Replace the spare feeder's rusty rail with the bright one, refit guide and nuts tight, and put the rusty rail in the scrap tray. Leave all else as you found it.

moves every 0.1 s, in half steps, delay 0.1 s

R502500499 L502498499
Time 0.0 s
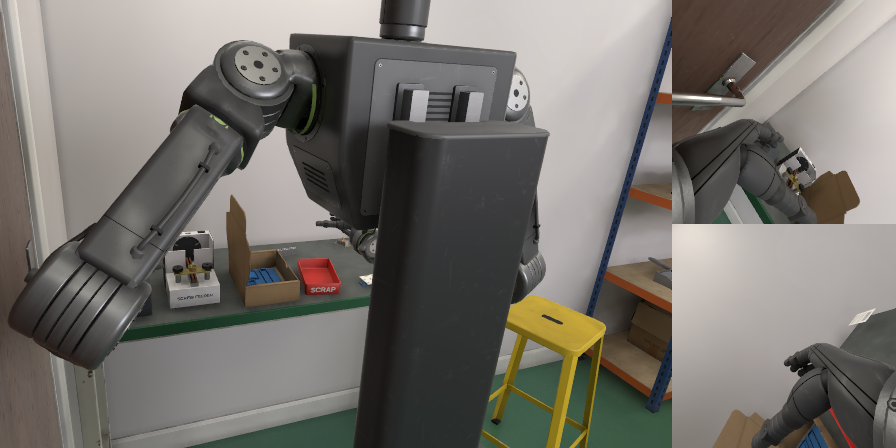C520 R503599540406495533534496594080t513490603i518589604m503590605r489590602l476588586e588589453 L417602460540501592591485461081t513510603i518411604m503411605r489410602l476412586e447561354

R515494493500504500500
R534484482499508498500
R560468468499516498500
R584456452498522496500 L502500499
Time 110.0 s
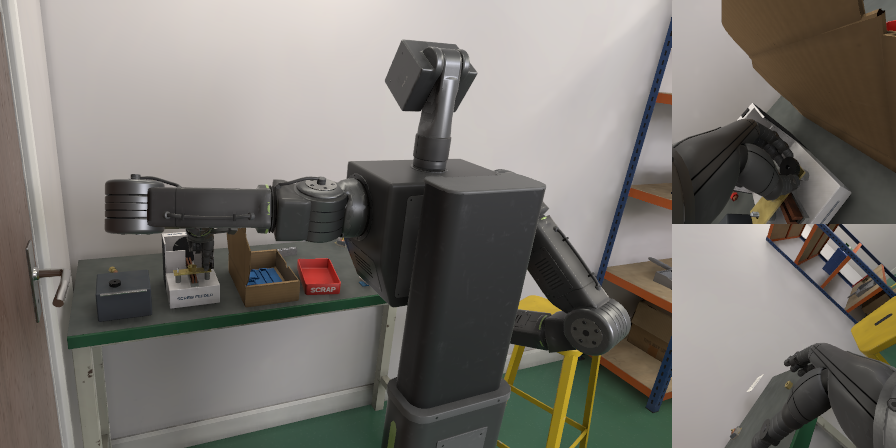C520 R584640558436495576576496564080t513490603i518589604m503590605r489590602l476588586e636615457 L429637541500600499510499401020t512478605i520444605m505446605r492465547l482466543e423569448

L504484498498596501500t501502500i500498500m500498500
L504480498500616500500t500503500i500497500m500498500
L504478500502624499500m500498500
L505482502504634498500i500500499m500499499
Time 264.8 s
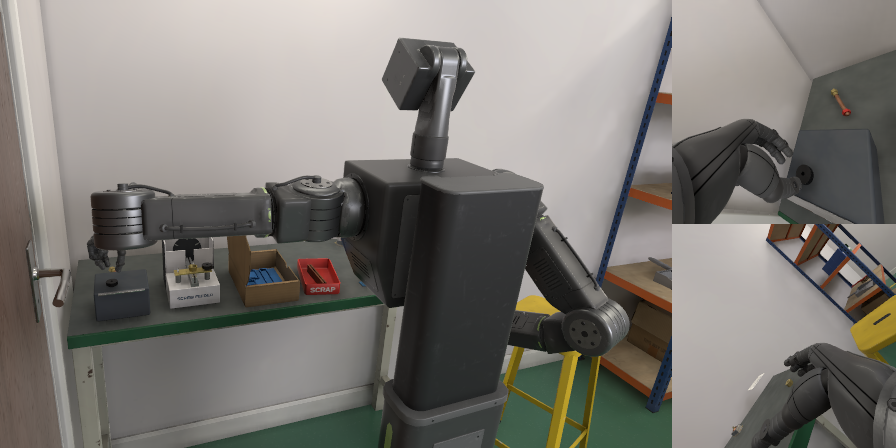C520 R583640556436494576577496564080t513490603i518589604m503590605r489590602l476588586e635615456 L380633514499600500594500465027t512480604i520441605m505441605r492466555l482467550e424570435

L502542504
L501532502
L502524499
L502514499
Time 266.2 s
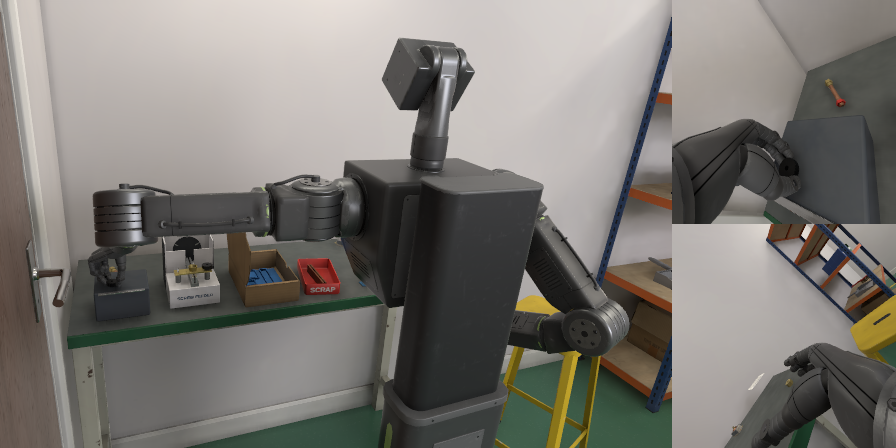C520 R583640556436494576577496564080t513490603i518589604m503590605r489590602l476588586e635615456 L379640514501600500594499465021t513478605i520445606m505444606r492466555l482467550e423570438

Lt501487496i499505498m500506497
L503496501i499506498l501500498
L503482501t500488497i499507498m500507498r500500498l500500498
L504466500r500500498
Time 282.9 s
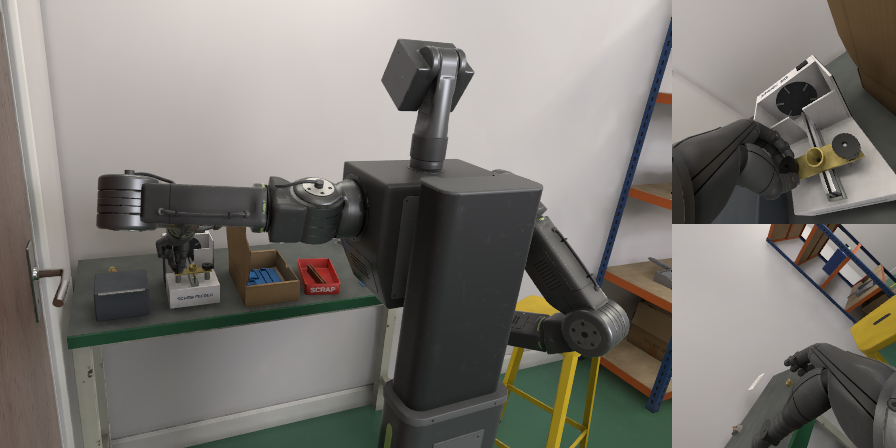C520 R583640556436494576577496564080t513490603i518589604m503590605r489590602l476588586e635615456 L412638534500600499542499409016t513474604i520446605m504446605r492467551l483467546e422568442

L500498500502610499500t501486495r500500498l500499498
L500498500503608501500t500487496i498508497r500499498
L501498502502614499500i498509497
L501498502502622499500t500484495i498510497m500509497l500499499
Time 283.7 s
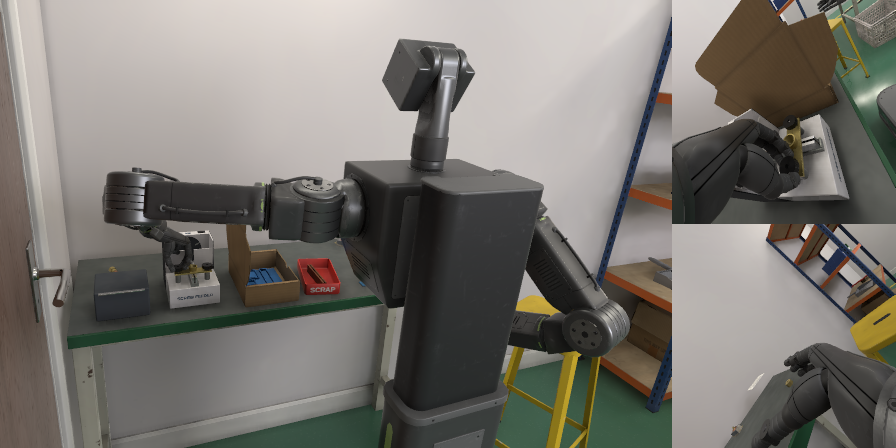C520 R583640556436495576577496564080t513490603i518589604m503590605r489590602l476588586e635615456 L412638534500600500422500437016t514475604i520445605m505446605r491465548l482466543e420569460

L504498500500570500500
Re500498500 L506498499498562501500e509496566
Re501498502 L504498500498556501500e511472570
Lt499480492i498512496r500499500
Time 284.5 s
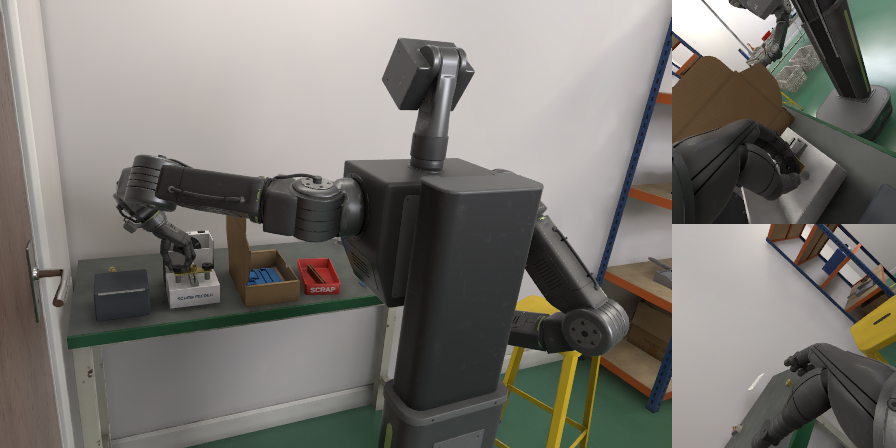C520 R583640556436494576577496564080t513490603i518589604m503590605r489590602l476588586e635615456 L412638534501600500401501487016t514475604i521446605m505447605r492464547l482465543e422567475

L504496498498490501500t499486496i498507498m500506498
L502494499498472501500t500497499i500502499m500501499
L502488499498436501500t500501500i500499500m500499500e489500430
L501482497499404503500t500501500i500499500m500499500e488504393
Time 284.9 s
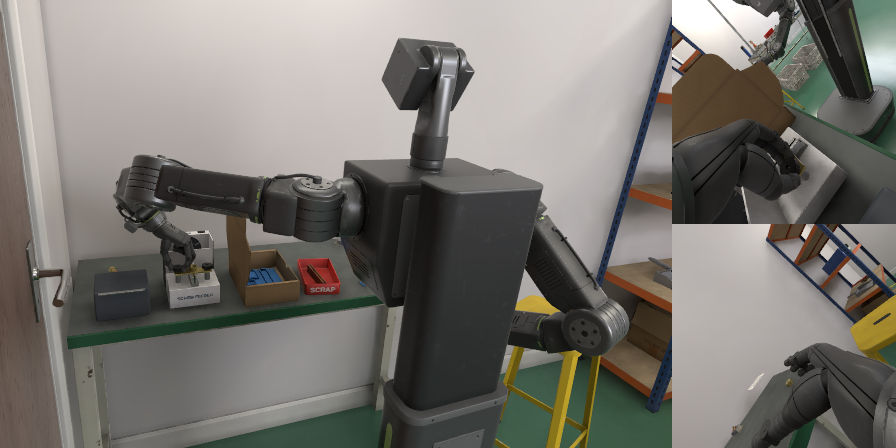C520 R583640556436495576577496564080t513490603i518589604m503590605r489590602l476588586e635615456 L412637534501600500402501478018t513476604i521445605m505446605r492464547l482465543e421566471

L500476496501380502500t500501500i500498500m500498500e492506369
L500476496501370502500t501502500i500498500m500498500
L501482497502368499500i500497500m500498500
L502490499502370499500t500503500m500497500r500501502l500501502
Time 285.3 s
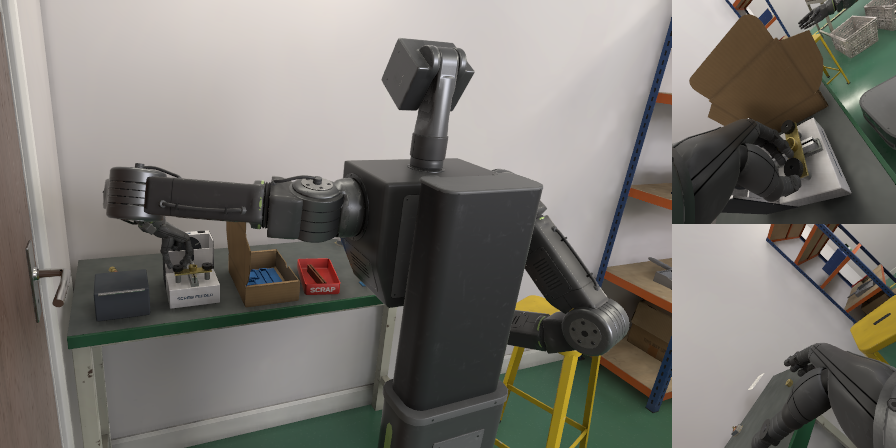C520 R583640556436494576577496564080t513490603i518589604m503590605r489590602l476588586e635615456 L411634533500600499439499421022t514478604i521443605m505444605r492464547l482465543e421567450

L504494500503374501500i499498500r500502503l500501503
L505496502503380501500r500502505l501502504
L505496502503382501500t499501500r500501503l500501504
L504496503503380501500
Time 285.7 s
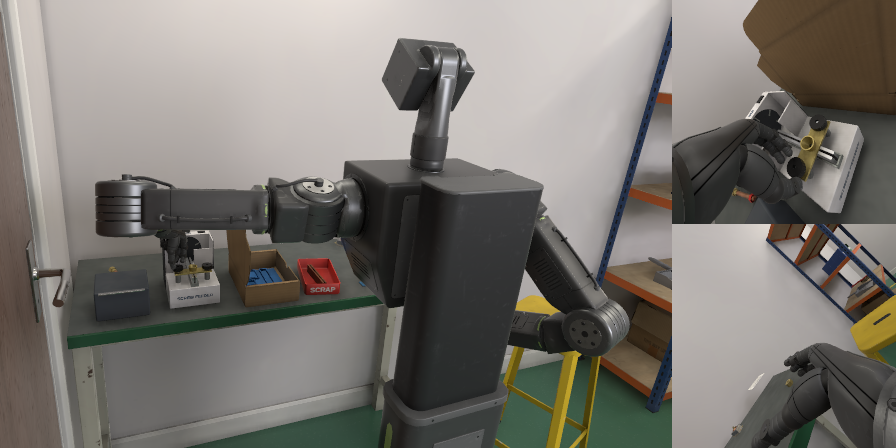C520 R583640556436494576577496564080t513490603i518589604m503590605r489590602l476588586e635615456 L412634533501600498517498401027t513481604i520441605m505441605r492466551l482467547e422568440

L502496504503374501500r500500502l500500502
L499496503504370503500
L499498503502368504500l500500501
L499498503501368502500r500500502l500500501e489482600
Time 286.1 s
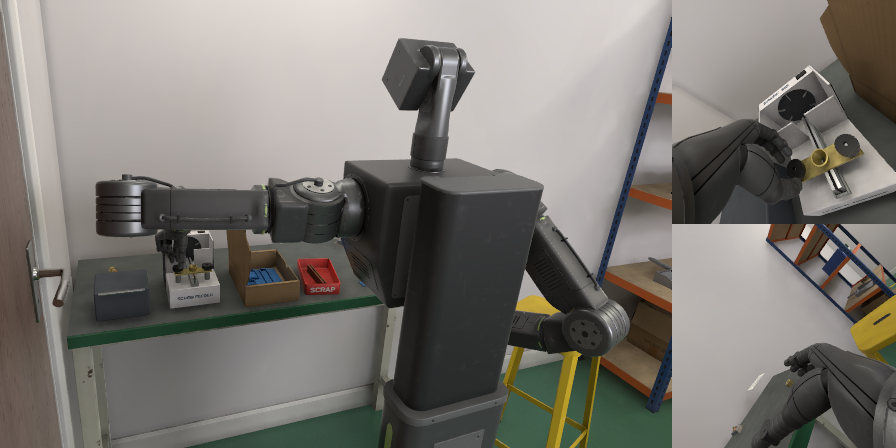C520 R583640556436494576577496564080t513490603i518589604m503590605r489590602l476588586e635615456 L412634533501600500579499439028t513481604i520441605m505441605r492466553l482467549e421567447

L504502503498372501500e496454630
L504508500498376501500r500500502e510414645
L499510498497390504500l501500501e525404647
L494512496496412506500e528430617
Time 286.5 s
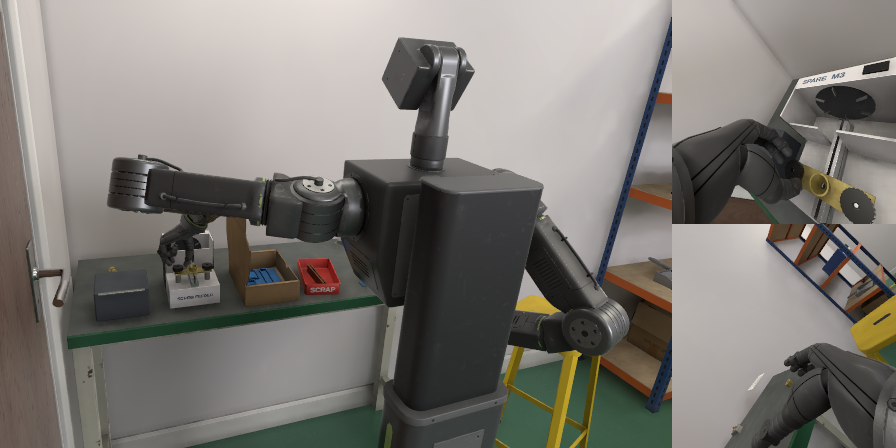C520 R583640556436495576577496564080t513490603i518589604m503590605r489590602l476588586e635615456 L413635534501600502600499507028t513481604i520441605m505441605r492466555l482467549e422557469

L496514495497442504500e522464576
L498512496496470502500
L501506497498488501500
L501500497
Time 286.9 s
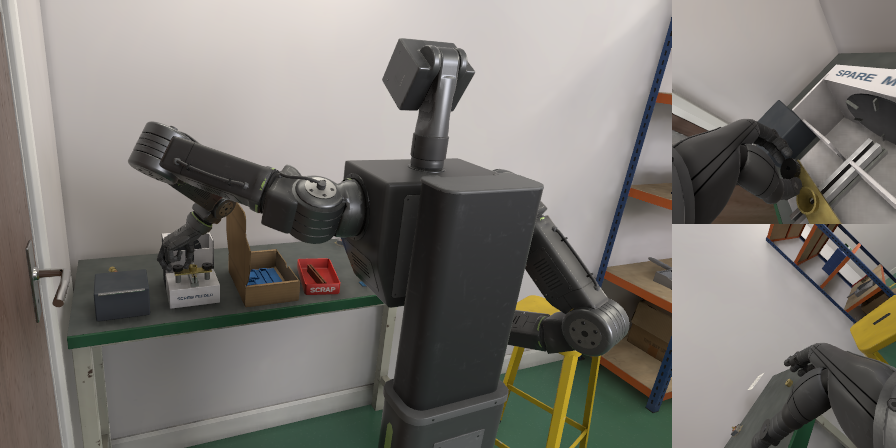C520 R583640556436495576577496564080t513490603i518589604m503590605r489590602l476588586e635615456 L412637534499600501595500532027t513481604i520441605m505441605r492466555l482467550e425552479

hold
hold
L503498501500502500500t500496500i500504500m500504500
L504498500500504500500
L504498500500510500500i500504500m500504500
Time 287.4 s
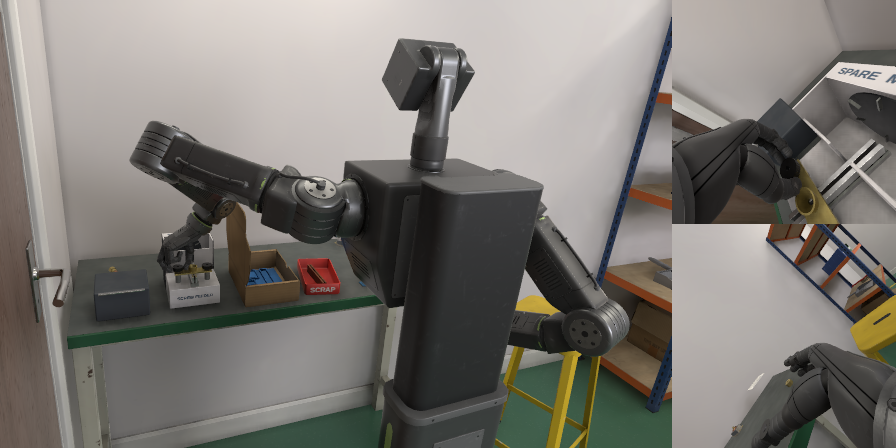C520 R583640556436495576577496564080t513490603i518589604m503590605r489590602l476588586e635615456 L412638534499600500595501532023t513479604i520443605m505444605r492466555l482467550e425552479

L504498498500520500500t500501500i500500501m500499500
L502498499500556500500t500493498i499502499m500503499r500500499l500500499
L502500499499596498500t501486496i499506498m500506497r500500497l500500498e477526403
L504500498501624497500t501488497i499506498m500506498e473560362
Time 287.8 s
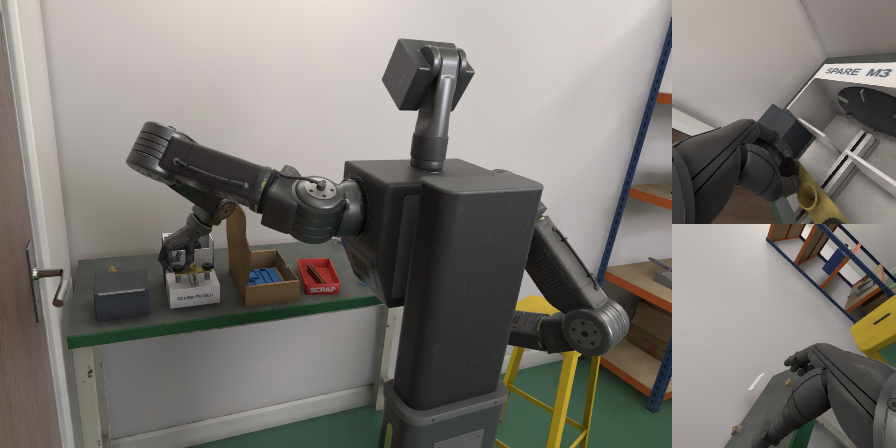C520 R583640556436495576577496564080t513490603i518589604m503590605r489590602l476588586e635615456 L412638534500600500600500495018t513476604i519445605m505445605r492466554l482467549e423553472

L504498498502634499500t501487496i500506498m500507497l500500498e481582346
L501498497503638501500t501486495i499507498m500509497r500500498l501500498e494582350
L501498497503638501500t501483494i499508497m500511496r500500498
L501498497503632501500t501481493i499509497m499512495r500500498l500500498
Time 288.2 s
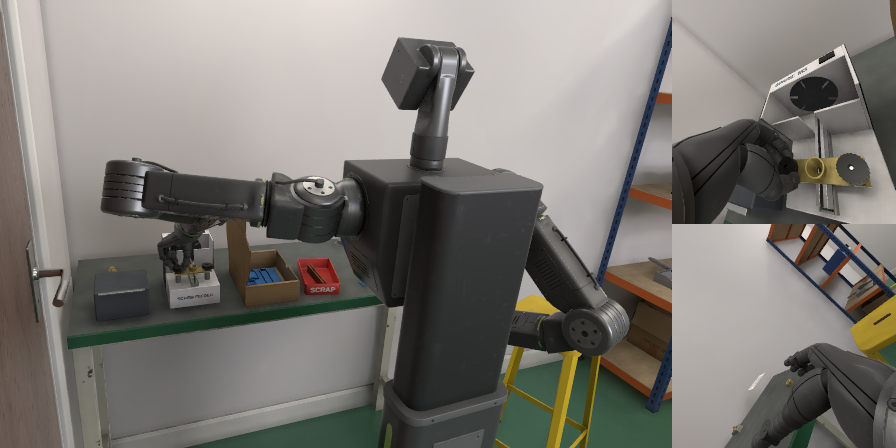C520 R583640556436494576577496564080t513490603i518589604m503590605r489590602l476588586e635615456 L413638534501600499565499424017t514474603i520446604m505445604r492466551l483467547e421566448

L502498499503622501500t500478492i499511497m499513495r500500498l500500498
L500498500503614501500t500477491r500500498
Re500500500 L500498500502610499500t500476490i498512496m500515494r500500498l500500498e500508500
L498498501502608499500r500499498
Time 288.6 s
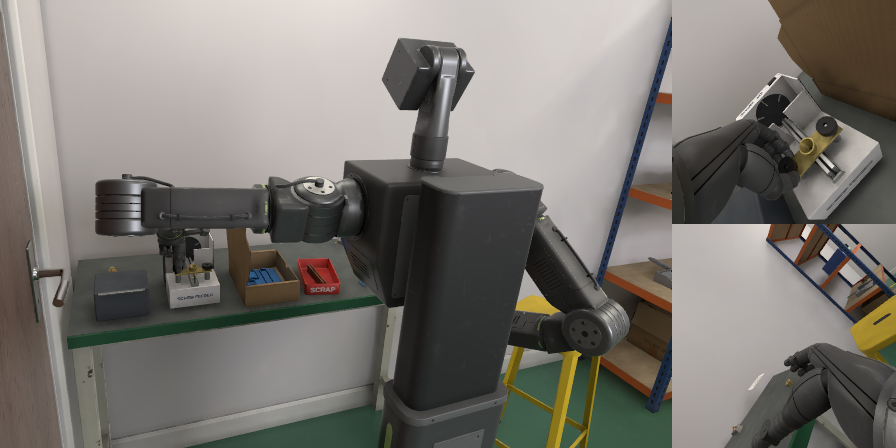C520 R583640556436494576577496564080t513490603i518589604m503590605r489590602l476588586e635615456 L412638533500600499511499401015t515474603i520447605m504445604r492466549l482467545e422568442

L500498500502616499500
L501498502504624498500
L501498502504632498500t498477490m501514494r499499499l500499499
L502498504503634496500
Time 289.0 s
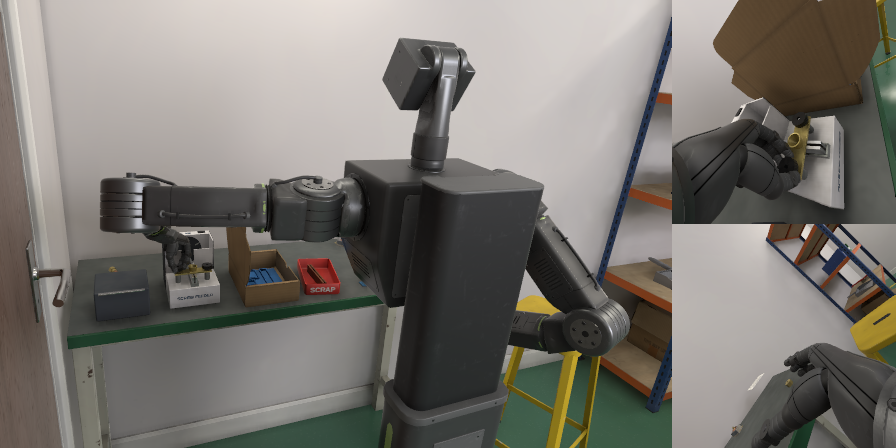C520 R583640556436494576577496564080t513490603i518589604m503590605r489590602l476588586e635615456 L412638533500600499443499418015t515474604i520447605m504446604r492465548l482467544e420569451

L504496503502616499500t498478491i498510497m500513495e497506603
L504496503500590500500t497479492m499512495r500499499l500499500
L505496502498570501500t497480492i499509497
L505498502498562501500i499509497m500511495e506492570
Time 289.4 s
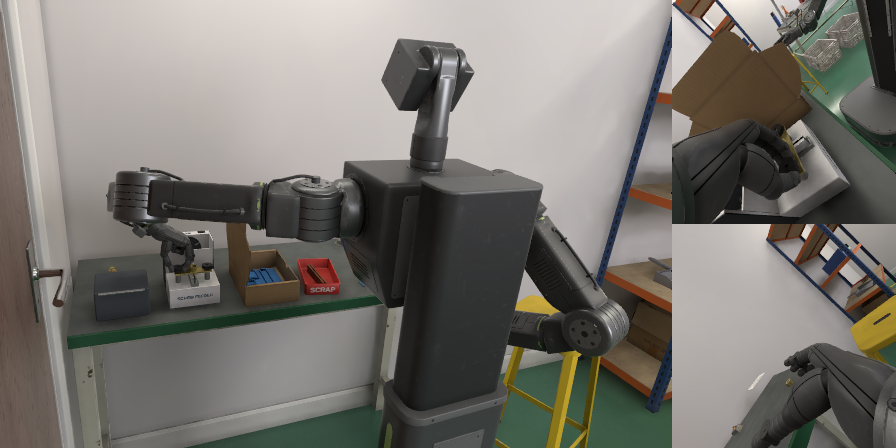C520 R583640556436495576577496564080t513490603i518589604m503590605r489590602l476588586e635615456 L412638533500600501405501467016t515474604i520447605m504446605r492464547l482465543e420570466

Re500498500 L505498502497554499500t496482493i499508497m501510496e511472572
L505498502498536501500i499507498
hold
L504498500
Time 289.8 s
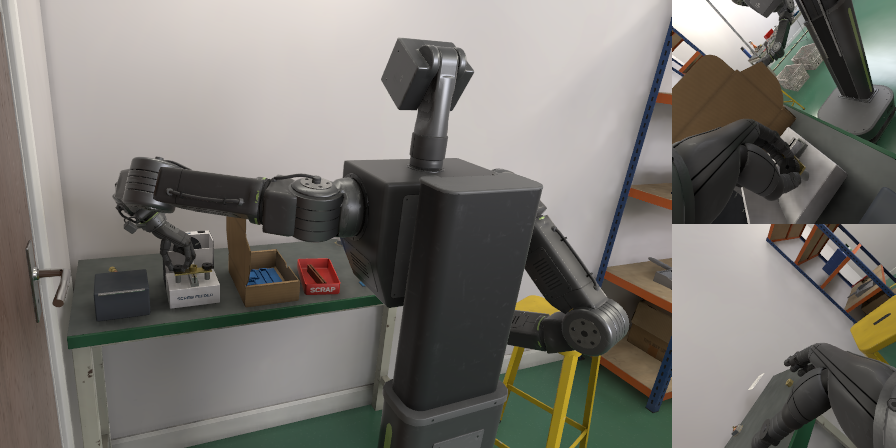C520 R583640556436495576577496564080t513490603i518589604m503590605r489590602l476588586e635615456 L412638534501600501401501486016t515475604i521447605m505447604r492464547l482465543e422567474

hold
Lt495481493m500508497
L504498500498498501500t496488496i499504499m500505498
L504496500498488501500t499497500i500501500m500501500
L503494501498468501500t500501500i500499500m500499500
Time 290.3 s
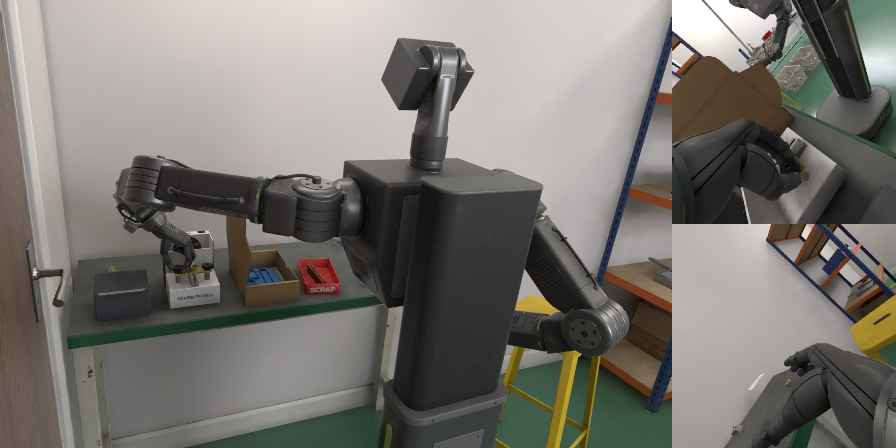C520 R583640556436494576577496564080t513490603i518589604m503590605r489590602l476588586e635615456 L412637534501600501401501484017t515476604i521447605m505446605r492464547l482465543e422567474

L502488499496432502500t500501500i500499500m500498500
L501482497498398501500t500501499i500498499m500498499e489498395
L500478496498378501500t500501500i500498500m500498500e494500373
L500478496500370500500t500502500i500497500m500497500
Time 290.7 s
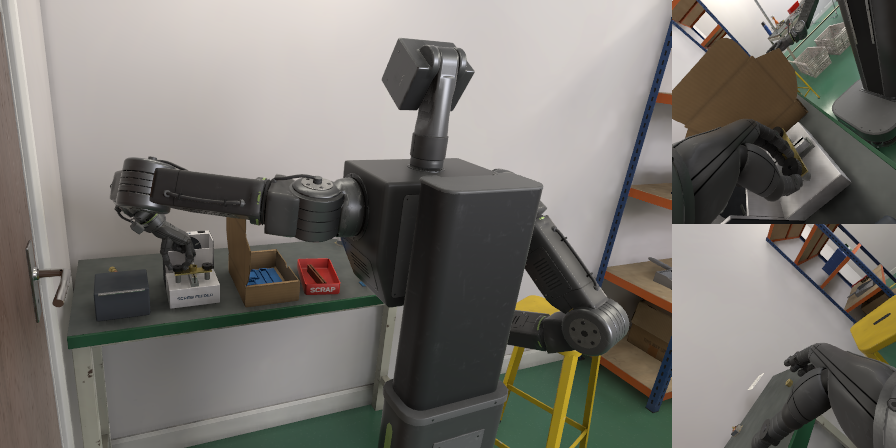C520 R583640556436495576577496564080t513490603i518589604m503590605r489590602l476588586e635615456 L412636534500600499421500439022t515478604i521444605m505444605r492464547l482465543e420566459

L501484497501368502500r500500501l500500501
L504492498501370502500t499502500i499498500m500498500r500503503l500501503
L504494500503376501500t498501500i499499500r500502505l500501502
L507496501504382500500i499499500r500501503l501502504
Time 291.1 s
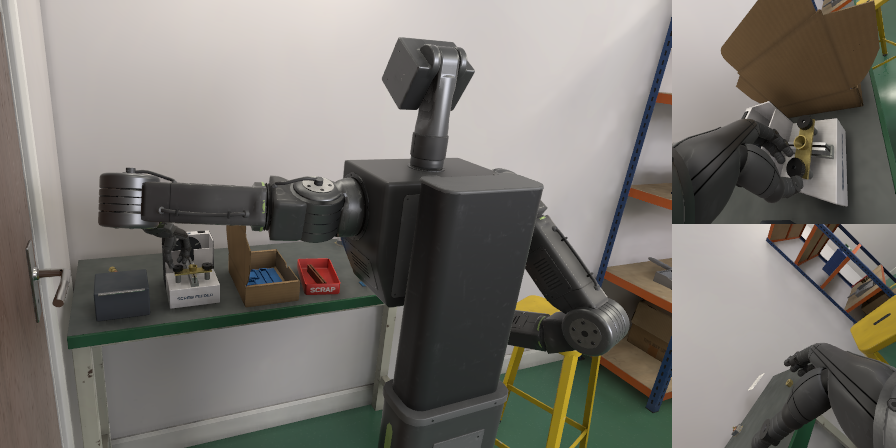C520 R583640556436494576577496564080t513490603i518589604m503590605r489590602l476588586e635615456 L412634533500600498486498401026t514480604i520442605m506441605r492466550l481466545e422567443

L505498502503382501500m500499500r500500502l500500503
L504496503503378501500r500500502
L500496504503374501500l500500502
L499496503504370503500r500500502
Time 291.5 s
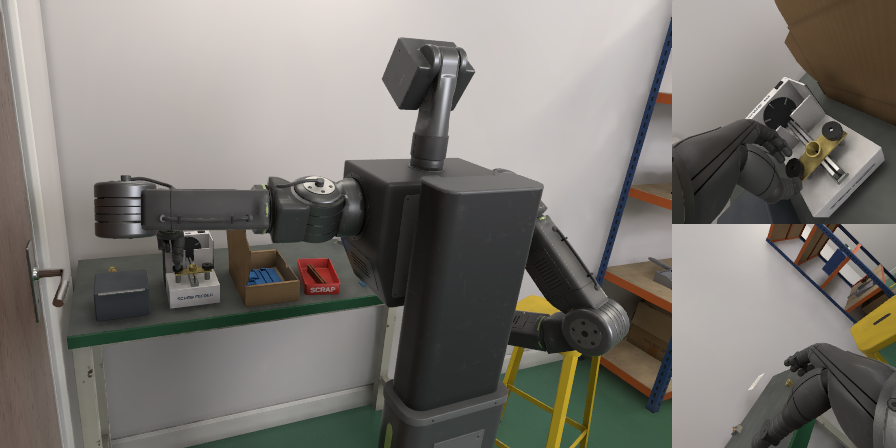C520 R583640556436494576577496564080t513490603i518589604m503590605r489590602l476588586e635615456 L412634533501600499554499416027t513481604i520441605m506441605r492466553l481466548e422567442

L499498503501368502500r500500502
L501498502499366503500l501500501
L504504503498372501500r500500502e498454629
L503510501496378502500e514412648
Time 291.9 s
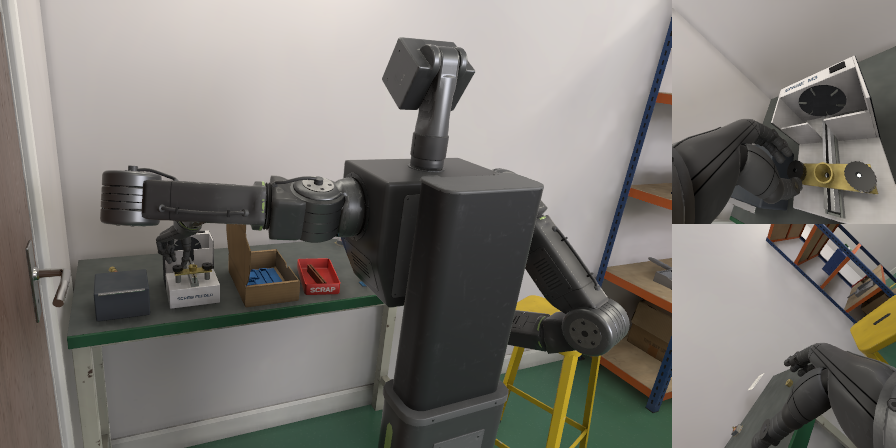C520 R583640556436494576577496564080t513490603i518589604m503590605r489590602l476588586e635615456 L412634534501600501595499468027t513481604i520441605m506440605r492466554l482467549e420565458

L497510499497394504500e526406640
L494512496495418504500e528436613
L497514495497448504500e520470566
L500510496498474501500
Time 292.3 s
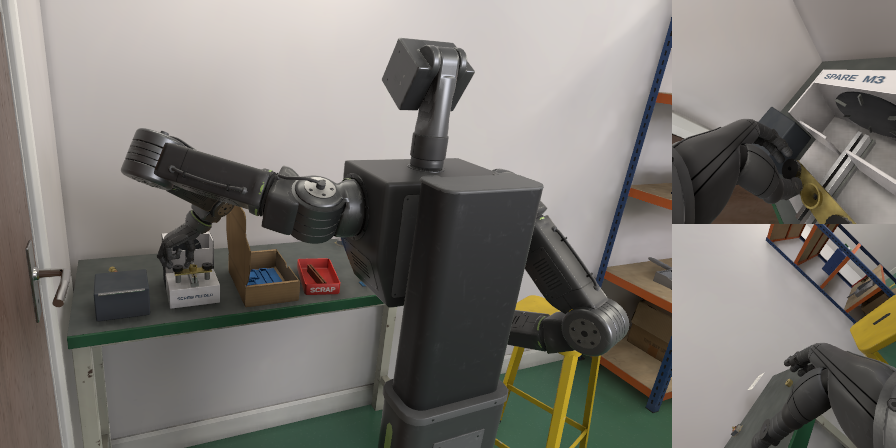C520 R583640556436495576577496564080t513490603i518589604m503590605r489590602l476588586e635615456 L412637534500600501596500529027t513480604i520441605m506440605r492466555l482467550e424553477

hold
L501500497t499501500
hold
Lt500501500
L502498499t500496500i500504500m500504500
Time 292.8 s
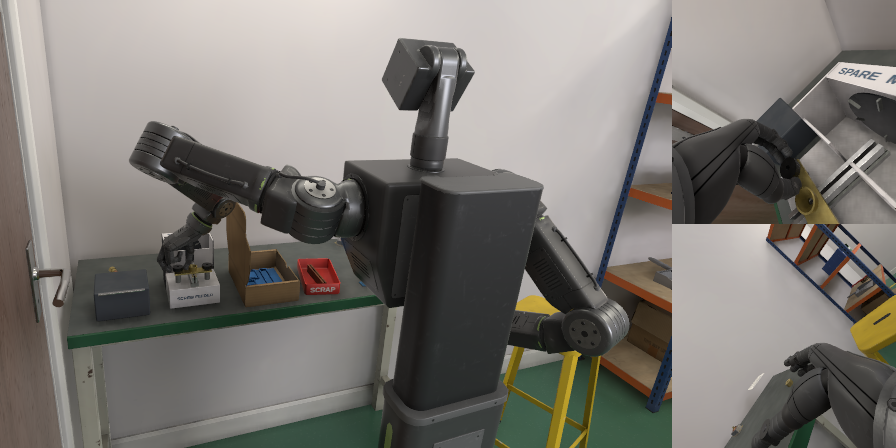C520 R583640556436495576577496564080t513490603i518589604m503590605r489590602l476588586e635615456 L412638534500600501594500533027t512480604i520441605m506440605r492466555l482467550e424553479

L503498501498502501500
L503498501500506500500i500504500m500504500
L504498500500512500500t500501500i500499500m500499500
L502498499500536500500t501493498i499503499m500503499r500500499
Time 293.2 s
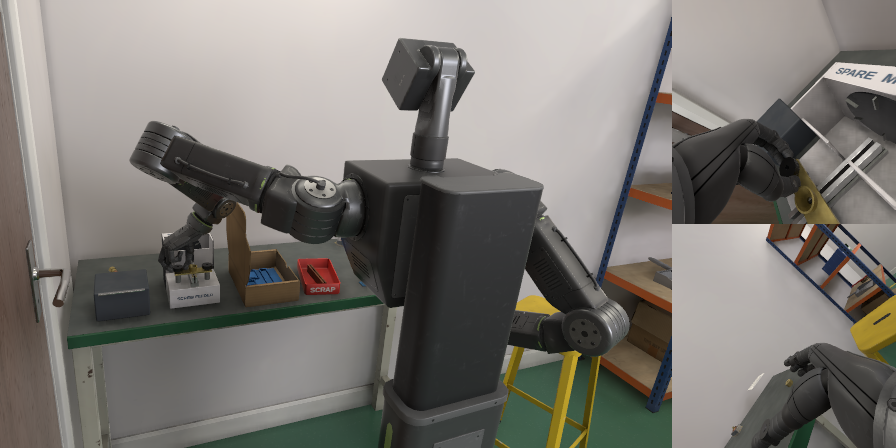C520 R583640556436495576577496564080t513490603i518589604m503590605r489590602l476588586e635615456 L412638534500600500595500530021t512478604i520444605m506444605r492466555l482467550e424553478

L502500499500576500500t502482495i499508498m499508497r500500498l500500498e482510429
L504500498500612500500t503472489i498514496m499513495e474546382
L504500498502632499500i499511496r500500497e476572350
L503498496502638499500t502474489i499513496m500514495l500500498e488582342
